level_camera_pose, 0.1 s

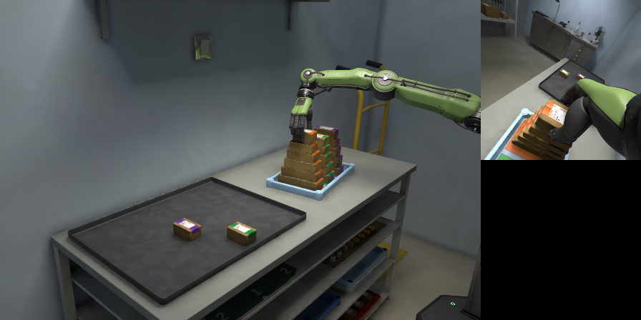R 255 453 1560, 12 99 -10, -55 -1 -84, 46, tips 16 14 125, 21 75 126, 5 75 125, -13 74 122. Base. Camera 1438, 1 34 94, 100 -2 0
R564613640512599490445499416046t500500500i500500500m500500500r500500500 B500500500

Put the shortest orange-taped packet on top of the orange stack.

R564616640512599490445499416032t500517498i500491499m499495499r500497500
